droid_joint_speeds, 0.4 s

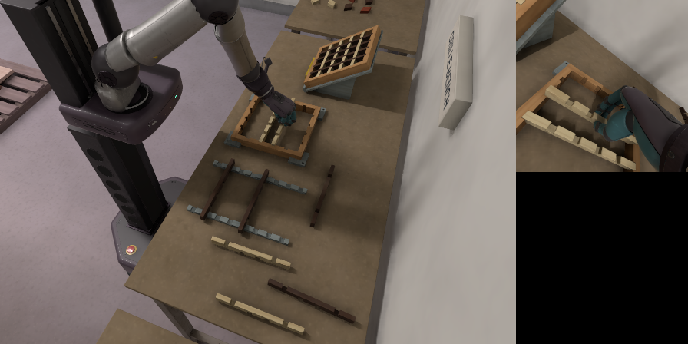R joints -12 55 33 115 57 -48 -37, 461 263 842, 5 6 -100, 100 -2 5, 7, tips 15 33 124, 24 55 126, 7 56 125, -9 40 62, -20 38 54. Torso joints 729. Base. Camera 680 -573 1697, -21 56 -80, 93 36 0

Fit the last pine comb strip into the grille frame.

[-0.10, 0.08, -0.04, -0.09, 0.11, -0.07, -0.10, 1.00, 0.000, 0.000, 0.000, 0.000, 0.000, 0.000, 0.000, 0.000, 0.000, 0.000, 0.000, 0.000, 0.000, 0.000, 0.000, 0.000, 0.000, 0.000, 0.000]
